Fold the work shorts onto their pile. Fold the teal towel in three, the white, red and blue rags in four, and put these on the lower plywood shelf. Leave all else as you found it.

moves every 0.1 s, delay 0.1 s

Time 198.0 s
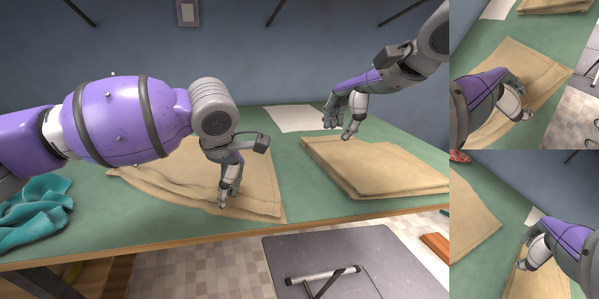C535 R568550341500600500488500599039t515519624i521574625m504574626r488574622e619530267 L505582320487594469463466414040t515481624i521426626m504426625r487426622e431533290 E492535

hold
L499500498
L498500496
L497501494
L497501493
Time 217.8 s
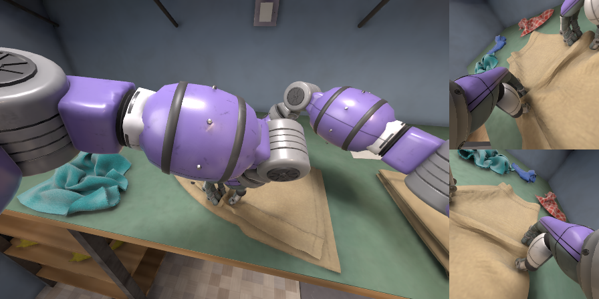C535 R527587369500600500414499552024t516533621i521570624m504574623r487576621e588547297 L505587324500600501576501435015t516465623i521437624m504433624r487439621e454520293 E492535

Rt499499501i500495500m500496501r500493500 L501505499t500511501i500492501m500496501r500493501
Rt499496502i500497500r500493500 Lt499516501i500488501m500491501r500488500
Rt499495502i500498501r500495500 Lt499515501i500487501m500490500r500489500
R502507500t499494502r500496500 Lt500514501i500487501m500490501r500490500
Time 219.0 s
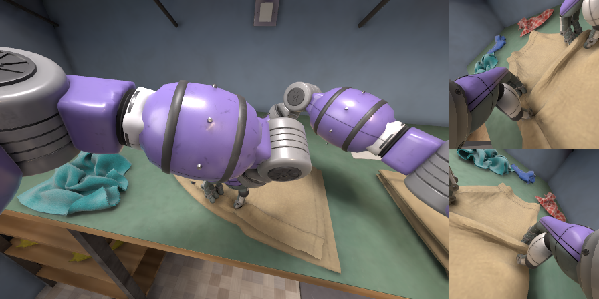C535 R526587369499600501414499552026t516529623i521569624m505571624r487570622e588547297 L506587323500600501576500435026t516468622i521429624m504426624r487428622e454520293 E492535

Rt499487502i500507501m499504501 Lt500497500i500505500r500504500
Rt499486501i500506501m499504501 Lt499507504i500501501m500503501r500505500
Rt499487501i500505501 L501505499t499509504i500500501r500505500
R502507500t499499500i500500501m500500501r500495500 Lt499507503i500499501m500502501
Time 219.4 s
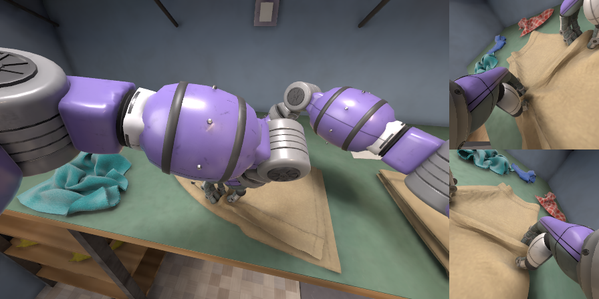C535 R527587369499600500414499552037t515522624i521574625m504574625r487575622e588547297 L506587323500600501576501435013t516461621i521436624m504430624r487433622e454520293 E492535

Rt500512499i500495500m500497500r500494500 Lt499509502i500496501m500500501r500498500
Rt502523495i500489498m500494499 L501505499t499513502i500493501m500499501r500494500
Rt502529492i500484496m500492498 Lt499513502i500493501m500498501r500493500
Rt502518495i500488497r500497500 Lt500512501i500492501r500496500
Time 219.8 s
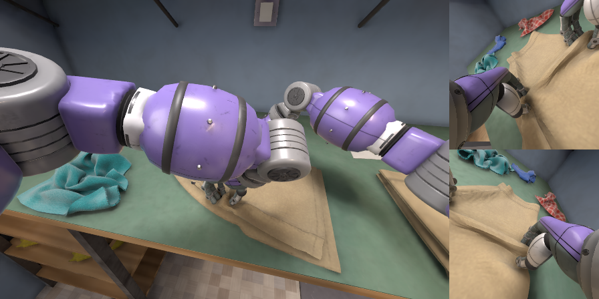C535 R527587369499600501414499552021t516534622i521570625m504570624r487569622e588547297 L506587323500600501576501435024t515470623i521434624m504429625r487430622e454520293 E492535

Rt500504500i500494499m500497500r500496500 Lt500511501i500493501
Rt499497502i500497500r500496500 L500505500t500510501i500493501
Rt499495502i500499501m500499501 L500505500t500508501i500493501
R501507500t499495501i500499500 Lt500498500i500499500m500501500r500505500
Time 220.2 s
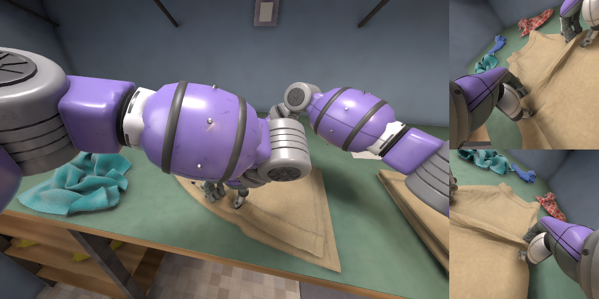C535 R527587369499600501414499552012t517539621i521565624m504567624r487565622e588548297 L506587323500600501576501434034t515478624i521430625m504429625r487428622e454520293 E492535

Rt499492502i500501501m500501501r500501500 Lt501485497i500507499m500504499r500506500
Rt499488503i500504501m500502501r500504500 Lt503473492i500514497m500507498
Rt499488503m500503501r500505500 Lt504468488i500517495m500509497
Rt498488502i500505501 Lt502482493i500512496m500508498r500503500
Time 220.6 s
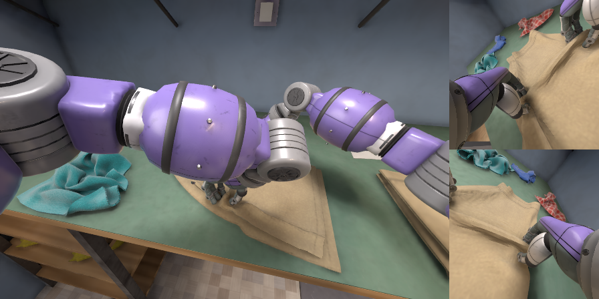C535 R526587369499600501414499552018t516533623i521565625m504567625r487568622e588547297 L506587323500600501576501435004t517455618i521439623m504434623r487434622e454520293 E492535

Rt498487502i500506501m500503501 Lt500499501i500505499m500504500r500504500
Rt498487502m500503501 L501504499t499505503i500502500m500501501
R502507500t498488502i501506501m500503501 L501505500t499508504i500501501r500503500
Rt499488502m500503501 Lt499508504m500500501r500503500
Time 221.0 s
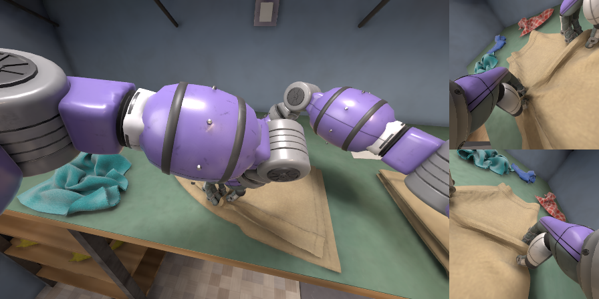C535 R526587369499600501414499552025t515528624i521568625m504569625r487570622e588547297 L506587323500600501576501435004t517456619i521439623m504436623r487437622e454520293 E492535

Rt499489501 Lt499507503i500499501
Rt500501500i500499500m500499500r501495500 L501505499t499506502i500498501r500501500
Rt501513497i499493499m500496499r501494500 Lt499507502i500496501m500498501r500497500
R502507500t502524493i499487497m500493498 Lt499510502i500495501m500497501r500494500
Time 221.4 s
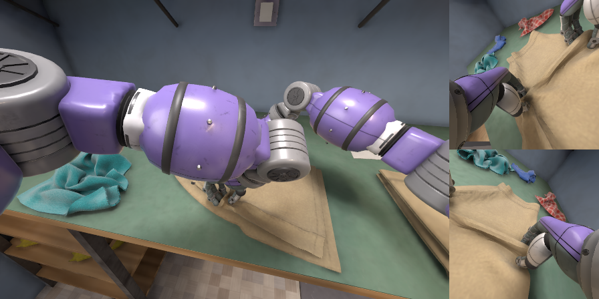C535 R527586369499600500414499552027t515527624i521569625m504569625r488566622e588547297 L505587323500600501576501435010t516463622i521439624m504436624r487439622e454520293 E492535

Rt503531489i499483495m500491497 Lt499510502i500494501r500494500
Rt502520493r500498500 Lt500511502i500494502m500497502
Rt500507498i500493498m500497500r500497500 Lt500510502i500493502m500497502
R501506501m500498500 L500505500t500503501i500495501r500503500
